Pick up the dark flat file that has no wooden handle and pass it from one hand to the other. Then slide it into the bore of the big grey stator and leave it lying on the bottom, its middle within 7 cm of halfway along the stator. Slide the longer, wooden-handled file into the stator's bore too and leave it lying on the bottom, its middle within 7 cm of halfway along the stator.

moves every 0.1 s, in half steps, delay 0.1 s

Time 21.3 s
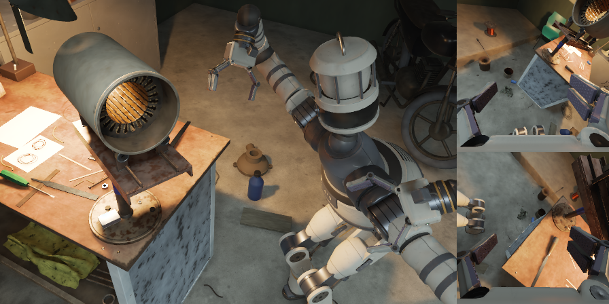C541 R509654487481579442410463478120e537659562 L574653375415552507481457589120e634675330

R453534509488522501500e505542516 L498500500
R439542512484528501460e507552518
R431548514482532503460e517550521
R429548516482534503460
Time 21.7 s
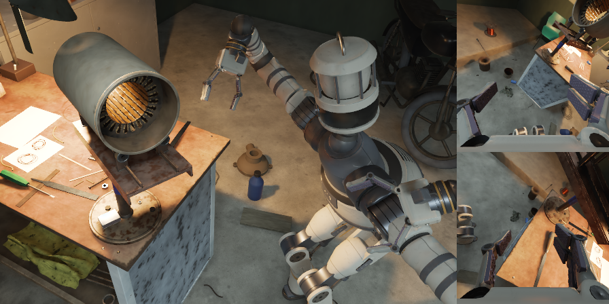C541 R499661489471574439408461497080e538666564 L574653375415552507481457589120e634675330

R429548516482536503460
R427550516480536503460
R429550516480534503460
R429550516480534503460
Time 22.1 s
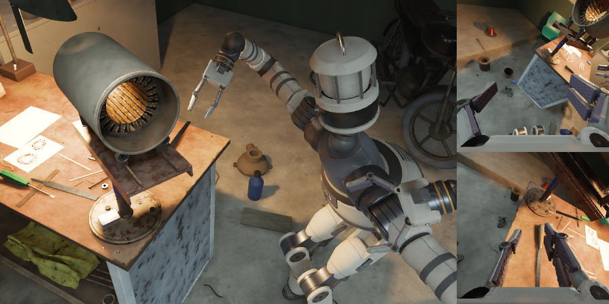C541 R484671492455565438411461524039e543673569 L574653375415552507481457589120e634675330

R429550516482536503460
R429550516482536503500
R429550516480536503500
R429550516480536503500
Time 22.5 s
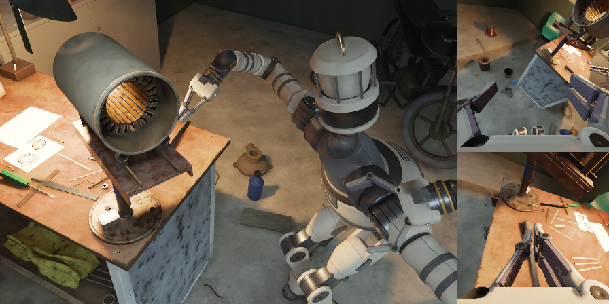C541 R469681495440556443420465550000e547677571 L574653375415552507481457589120e634675330

R429548516480536503500
R429548516482536503500
R423550509482536503500
R420552499482534503500
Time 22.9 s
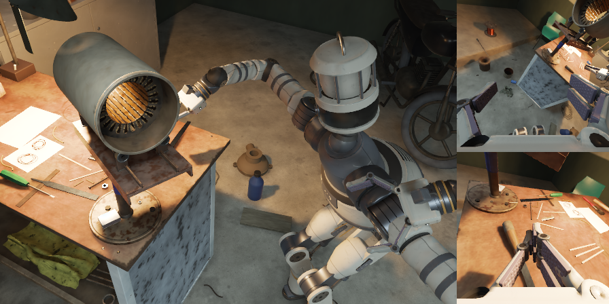C541 R455691498427548453436473572000e546679570 L574653375415552507481457589120e634675330

R417552477484530503500
R417546453486524503500
R422536429490516501500
R431528416496510502500
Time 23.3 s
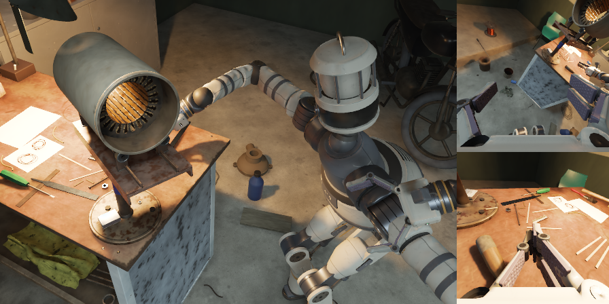C541 R438701492418543462451481585000e534678564 L574653375415552507481457589120e634675330

R435522408
R435520408
R429516410
R425514413
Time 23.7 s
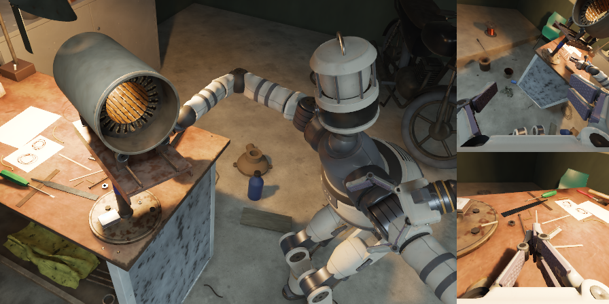C541 R424706473417542464453481586000e517678548 L574653375415552507481457589120e634675330

R421512417e444510396
R416512423
R418510431
R424506437
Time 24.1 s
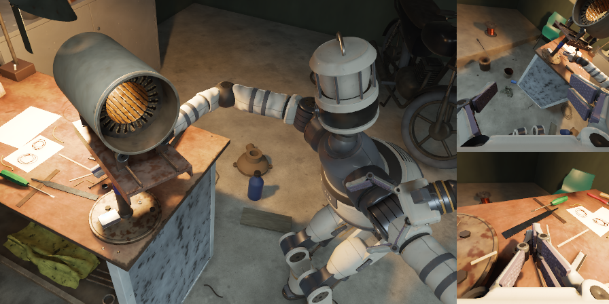C541 R408710457417543464453482586000e506679527 L573653375415552507481458589120e634675330

R437508450
R448508467
R467506482
R483500491
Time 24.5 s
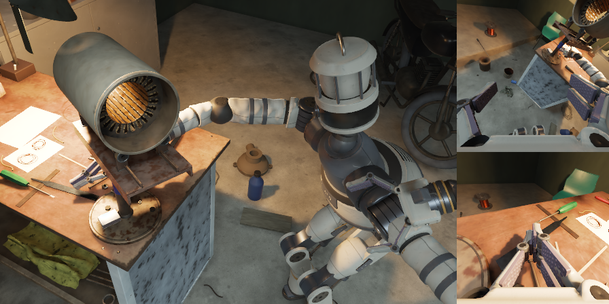C541 R396712449417543464453482586000e502681506 L574653375415552507481458589120e634675330

hold
R498496500
hold
R500504500
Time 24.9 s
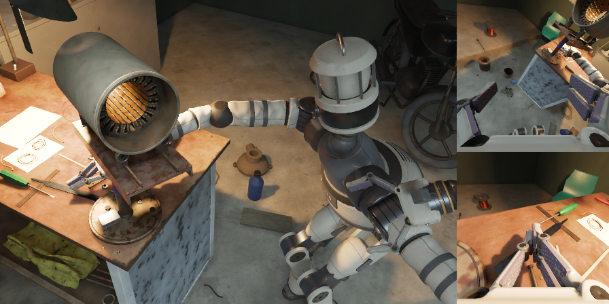C541 R395712448417542464453481586000e502682501 L574653375415552507481457589120e634675330

R502510500
R502514498
R500512500
R503508490
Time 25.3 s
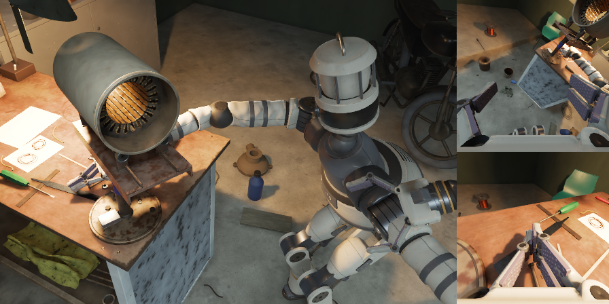C541 R395714448417542464453481586000e502682502 L574653375415552507481457589120e634675330

R505506478
R506506474500500500500
hold
R502506494
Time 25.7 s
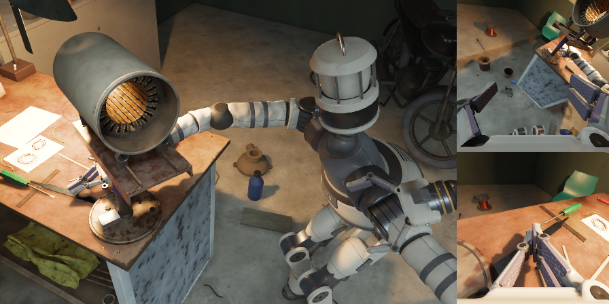C541 R396714445416541464454481586000e502682500 L574653375415552507481457589120e634675330

hold
hold
R516494493500498496500
R533484486502496494500
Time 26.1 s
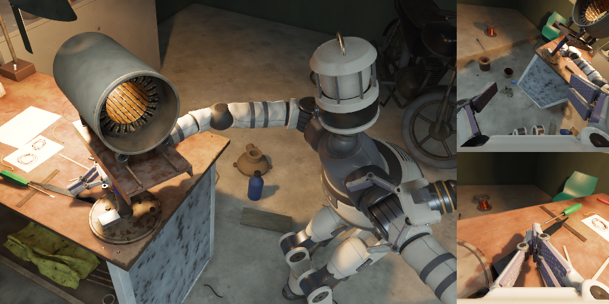C541 R396714444416541464454481586000e502683499 L574653375415552507481457589120e634675330

R551482479502494492500
R560492476505494490500
R553506479504494492500
R535514484502496494500
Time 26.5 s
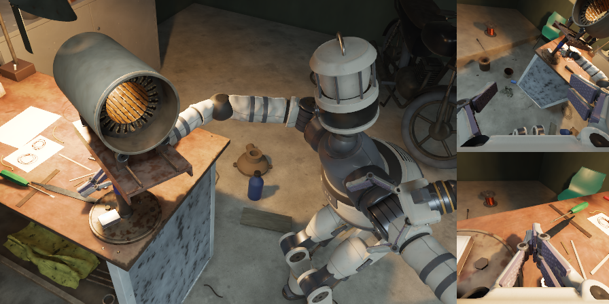C541 R405711441419546462450482585000e502678507 L574653375415552507481457589120e634676330

R516518493
R508516498
R505510510
R507508518500502498500
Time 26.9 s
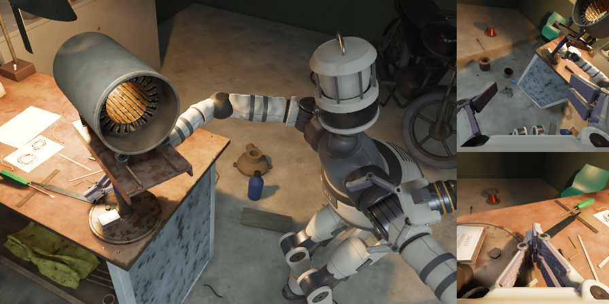C541 R410714439421547461448482584000e502678509 L574653375415552507481457589120e634675330

R506508526502504496500
R506508528502504496500
R504508530502504496500
R504508532502504496500
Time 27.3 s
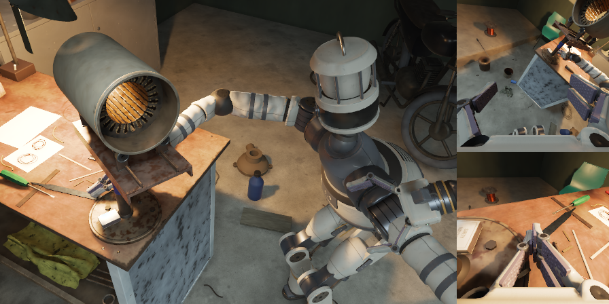C541 R411714443421548463450482585000e502678513 L574653375415552507481457589120e634676330

R503508522502506496500
hold
R508508494502504498500
R517508487502504496500
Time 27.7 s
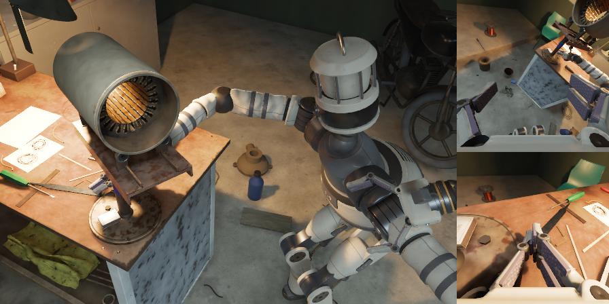C541 R412714447420549465452482586000e503678516 L574653375415552507481457589120e634675330

R515506487500504496500
R506506494500504496500
R504508508500504496500
R503508520502504496500 L500500500
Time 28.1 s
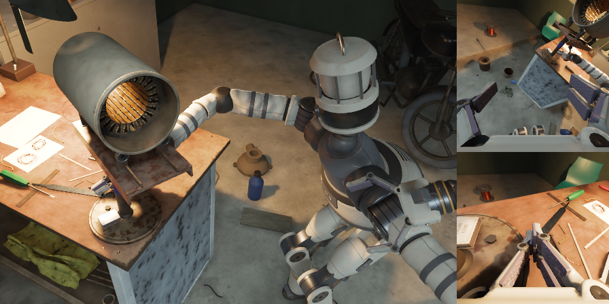C541 R414714445420550468454482587000e503677515 L574653375415552507481457589120e634675330

R502508530
R500508530502504498500
R498508532500506496500
R498508530
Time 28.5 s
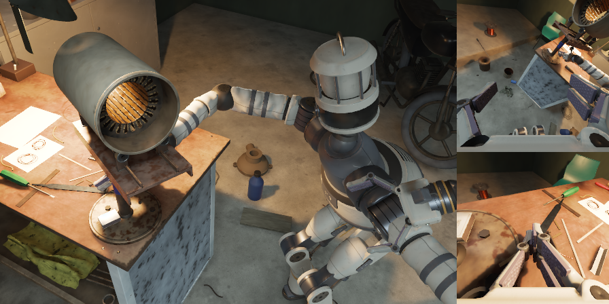C541 R414714450419551470456482588000e503677519 L574653375415552507481457589120e634675330

R499508524
hold
hold
hold
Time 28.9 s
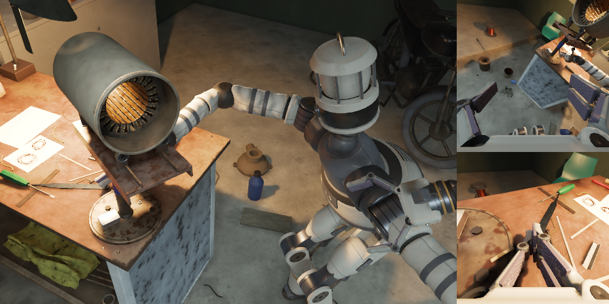C541 R414714453419552471457483589000e504676521 L574653375415552507481457589120e634675330

R506508502
R516508503502502496500
R524508503502500496500
R526508502502500496500
R528508502502500494500e503504512
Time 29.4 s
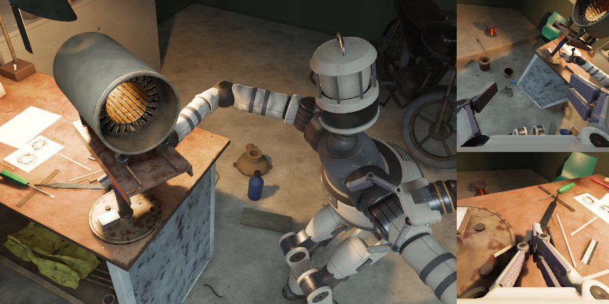C541 R417714454420553472457482589000e505676523 L574653375415552507481457589120e634675330

R532508500502498492500
R538508502
R542508503502498494500
R548508503502498492500
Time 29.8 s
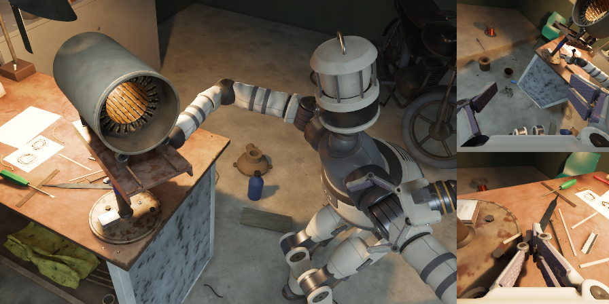C541 R423714454421555472456483588000e506676526 L574653375415552507481457589120e634676330

R554508501503498490500
R562508502503498488500
R570508500503494488500
R576508497503492486500
